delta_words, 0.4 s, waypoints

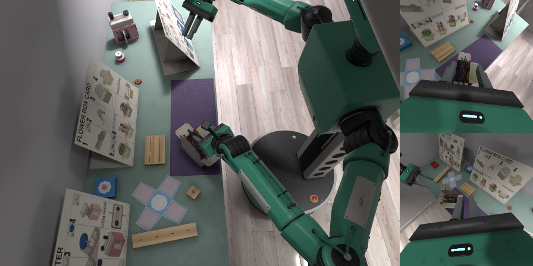R -60 739 769, -46 62 -63, -81 0 59, 13. L -11 898 456, -46 66 60, 75 -7 65, 50. Base. Camera 1989, -2 89 45, 100 2 0

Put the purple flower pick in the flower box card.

done
